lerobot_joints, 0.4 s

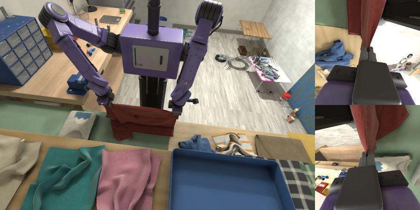R joints 146 38 26 129 -30 -70 -22, 337 -202 966, -26 0 -96, 96 0 -26, 5. L joints 157 -1 13 129 12 -50 -63, 333 176 960, -26 0 -97, -97 -1 26, 6. Torso joints 773. Base. Camera 913 98 1686, -65 -3 -76, -11 99 6
{"right_j1.pos": 145.6, "right_j2.pos": 37.6, "right_j3.pos": 25.9, "right_j4.pos": 128.8, "right_j5.pos": -30.4, "right_j6.pos": -70.5, "right_j7.pos": -21.7, "right_grip.pos": 6, "left_j1.pos": 156.5, "left_j2.pos": -1.1, "left_j3.pos": 12.7, "left_j4.pos": 128.8, "left_j5.pos": 12.0, "left_j6.pos": -49.8, "left_j7.pos": -63.0, "left_grip.pos": 7, "t1.pos": 773.1, "forward.pos": 0.0, "left.pos": 0.0, "turn_left.pos": 0.0}

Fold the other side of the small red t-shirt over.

{"right_j1.pos": 141.9, "right_j2.pos": 36.3, "right_j3.pos": 26.8, "right_j4.pos": 125.2, "right_j5.pos": -28.9, "right_j6.pos": -71.3, "right_j7.pos": -23.3, "right_grip.pos": 4, "left_j1.pos": 152.9, "left_j2.pos": -1.3, "left_j3.pos": 12.1, "left_j4.pos": 125.2, "left_j5.pos": 12.3, "left_j6.pos": -51.9, "left_j7.pos": -62.8, "left_grip.pos": 6, "t1.pos": 773.1, "forward.pos": 0.0, "left.pos": 0.0, "turn_left.pos": 0.0}
